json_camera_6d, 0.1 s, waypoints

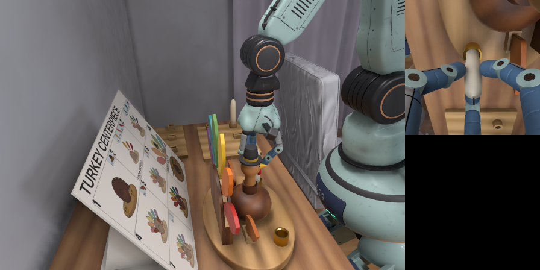R 134 60 664, 6 89 46, -92 -14 38, 19, tips 0 -17 146, 16 8 146, -15 9 146. Base. Camera 481, -6 -88 -47
{"arm": {"position": [0.134, 0.060, 0.664], "rotation": [-0.397, 0.441, -0.805, -0.916, -0.136, 0.377], "gripper": 0.019, "thumb": [0.000, -0.017, 0.146], "index": [0.016, 0.008, 0.146], "middle": [-0.015, 0.009, 0.146]}, "base": [0.000, 0.000, 0.000]}

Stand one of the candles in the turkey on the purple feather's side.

{"arm": {"position": [0.134, 0.054, 0.660], "rotation": [-0.396, 0.452, -0.799, -0.916, -0.141, 0.375], "gripper": 0.047, "thumb": [0.000, -0.032, 0.146], "index": [0.029, 0.016, 0.146], "middle": [-0.028, 0.016, 0.146]}, "base": [-0.001, 0.000, 0.000]}
